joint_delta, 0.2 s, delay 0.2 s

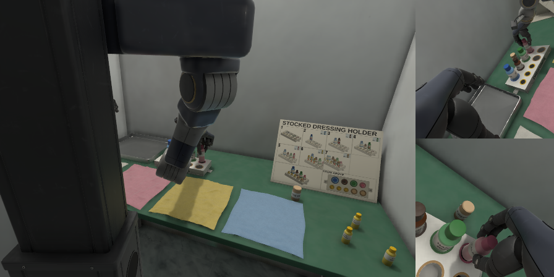R joints -35 32 44 79 -32 -67 17, 590 -198 93, 0 0 -100, 91 -42 0, 22, tips 16 28 124, 24 66 126, 6 65 125, -10 43 56, -22 41 50. L joints 12 44 19 90 43 -115 -57, 522 238 288, 15 -21 -97, -56 79 -26, 96, tips 15 12 123, 21 -106 124, 4 -106 125, -13 -107 122, -28 -104 102. Torso joints 639. Base. Camera -396 -202 541, 93 -2 -36, -1 -100 3

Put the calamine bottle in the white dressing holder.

R501497501497502505502485t501516495i499491498m500493498r500500500l500500500
